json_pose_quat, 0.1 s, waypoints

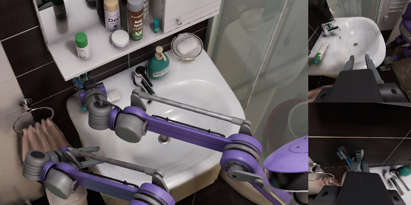R 674 214 1036, 86 -16 -48, -18 -98 1, 10. L 444 287 930, 0 -80 -60, -100 0 0, 34. Camera -178 457 2480, 40 -24 -88, -48 -88 2
{"right": {"position": [0.674, 0.214, 1.036], "rotation": [0.050, 0.856, -0.073, 0.510], "gripper": 0.010}, "left": {"position": [0.444, 0.287, 0.930], "rotation": [0.317, 0.632, -0.632, 0.316], "gripper": 0.034}}

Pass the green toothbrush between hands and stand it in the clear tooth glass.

{"right": {"position": [0.681, 0.213, 1.015], "rotation": [0.044, 0.875, -0.076, 0.475], "gripper": 0.000}, "left": {"rotation": [0.315, 0.632, -0.635, 0.313]}}
